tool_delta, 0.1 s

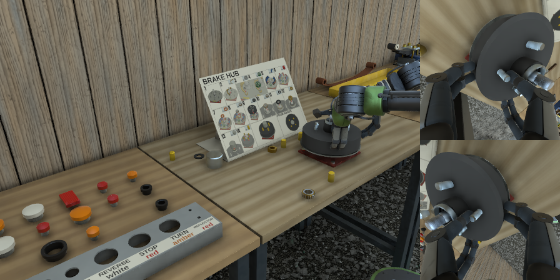R 463 524 1153, -39 92 6, 91 39 -12, 53, tips 0 -38 145, 12 32 147, -12 32 146. L 380 524 1091, 4 92 39, 13 -39 91, 53, tips 0 37 144, 12 -33 146, -12 -33 146. Base. Camera 618, -2 43 90, 100 5 0

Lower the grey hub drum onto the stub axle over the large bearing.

R501500500501500500505t500498500i500504500m500504500 L500500501499500500504t500502500i500497500m500497500 B500500500
